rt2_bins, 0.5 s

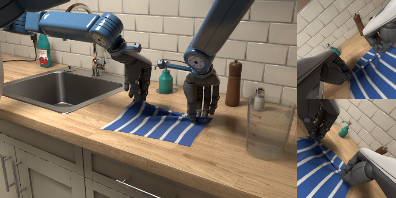R 684 -348 935, 2 1 -100, 92 38 2, 0, tips 21 56 177, 30 73 179, 6 71 177, -18 70 173, -39 73 155. L 648 -152 976, 2 0 -100, -100 3 -2, 0, tips 23 -62 177, 32 -77 180, 7 -72 179, -18 -70 173, -39 -73 155. Camera -228 -779 1347, 78 52 -33, 56 -83 0

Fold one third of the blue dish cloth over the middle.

0 132 127 159 128 128 128 255 128 128 128 128 128 128 128 127 128 128 128 128 128 128 128 127 128 128 128 128 128 255 128 128 128 128 128 128 128 128 128 128 128 128 128 128 128
